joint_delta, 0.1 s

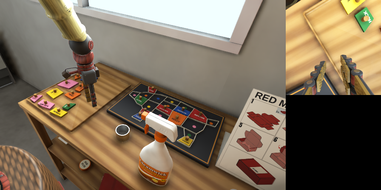R joints -31 15 38 97 -1 28 45, 469 257 936, 1 0 -100, 23 97 0, 34. Torso joints 311. Base. Camera 216 -310 1450, 57 54 -63, 72 -69 6

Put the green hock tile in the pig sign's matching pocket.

R428501504502510493690500 B500500500
